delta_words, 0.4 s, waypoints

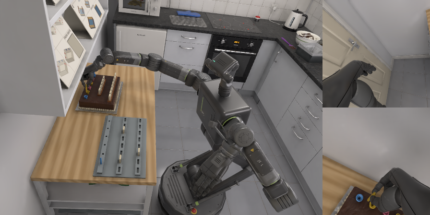R -346 855 1158, -7 97 -22, -100 -7 0, 0, tips 15 37 124, 17 55 125, 7 45 63, -10 42 56, -22 41 51. L 253 741 492, 0 100 1, 75 0 66, 96, tips 15 12 123, 21 -106 124, 4 -106 125, -13 -107 122, -28 -104 102. Base. Camera 999, 8 64 76, 99 -12 0

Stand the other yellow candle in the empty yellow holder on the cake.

R left 1 down 5 away 21 tipnear 1 tipright 3t501511497i501489496m500500500r500500500l501499501 L right 0 B500500500
